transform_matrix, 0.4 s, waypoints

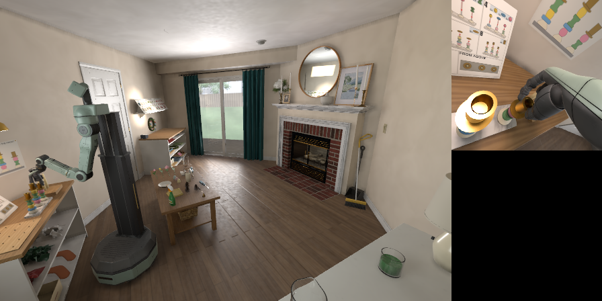R 147 -569 171, -2 -1 -100, -8 -100 1, 1, tips 2 41 149, 37 69 149, 8 53 84, -14 50 75. Base. Camera 1353 1292 853, -94 -16 -29, -15 99 -4
matrix: 0.996 -0.083 -0.016 0.147 -0.083 -0.997 -0.005 -0.569 -0.015 0.007 -1.000 0.171; gripper: 0.001; thumb: 0.002 0.041 0.149; index: 0.037 0.069 0.149; middle: 0.008 0.053 0.084; ring: -0.014 0.050 0.075
base: 0.000 0.000 0.000

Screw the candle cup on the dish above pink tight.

matrix: 0.996 -0.083 -0.015 0.147 -0.083 -0.997 -0.006 -0.570 -0.015 0.007 -1.000 0.171; gripper: 0.000; thumb: 0.018 0.050 0.146; index: 0.029 0.059 0.144; ring: -0.014 0.050 0.074
